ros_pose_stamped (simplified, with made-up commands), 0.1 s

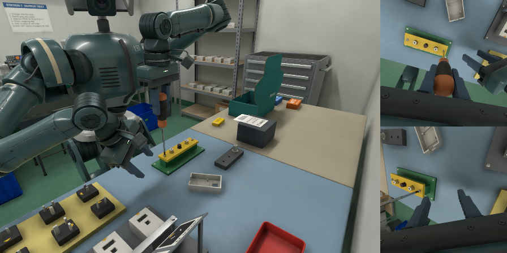R 377 -141 82, 3 50 -87, 37 -81 -45, 56. L 352 -44 206, -1 0 -100, 9 -100 0, 29. Base. Camera 775 -405 413, -59 68 -43, 76 65 -1
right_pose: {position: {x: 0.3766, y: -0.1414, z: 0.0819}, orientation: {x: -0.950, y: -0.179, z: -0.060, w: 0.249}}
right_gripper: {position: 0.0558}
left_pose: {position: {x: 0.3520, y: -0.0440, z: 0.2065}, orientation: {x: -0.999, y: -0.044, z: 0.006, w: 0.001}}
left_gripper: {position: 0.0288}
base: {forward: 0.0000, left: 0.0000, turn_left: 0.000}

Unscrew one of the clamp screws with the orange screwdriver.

right_pose: {position: {x: 0.3769, y: -0.1416, z: 0.0816}, orientation: {x: -0.949, y: -0.179, z: -0.061, w: 0.250}}
left_pose: {position: {x: 0.3533, y: -0.0444, z: 0.2125}, orientation: {x: -0.999, y: -0.044, z: 0.004, w: -0.003}}
left_gripper: {position: 0.0000}
base: {forward: -0.0002, left: -0.0001, turn_left: 0.000}
